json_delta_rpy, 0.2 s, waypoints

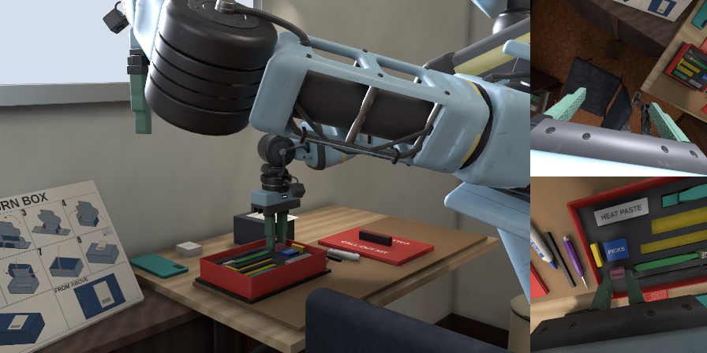R 598 -161 66, 0 0 -100, 25 97 0, 23. L 490 296 376, 1 0 -100, 0 -100 0, 110. Base. Camera 3 867 438, 51 -84 -19, -86 -52 -1

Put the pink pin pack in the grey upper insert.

{"right": {"position": {"x": 0.0, "y": 0.0, "z": -4.0}, "grip": 0.19}, "base": {"forward": -0.1, "left": -0.1, "turn_left": 0.0}}
